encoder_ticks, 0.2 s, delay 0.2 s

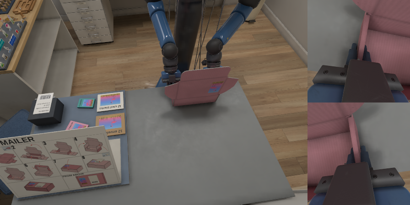R joints -8 -26 103 -7 -42 13, 378 -193 24, 57 -1 -82, -2 -100 0, 13. L joints -47 -13 94 -30 -60 57, 383 33 25, 57 3 -82, 0 -100 -3, 14. Torso joints 795. Base. Camera 848 -332 761, -50 4 -86, 13 99 -2
1959,1750,3218,1965,1565,2196,13,1513,1895,3117,1706,1364,2692,14,795,0,0,2048

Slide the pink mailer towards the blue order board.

2160,1815,3187,2101,1537,1958,10,1496,2038,2986,1700,1354,2679,10,796,0,0,2048
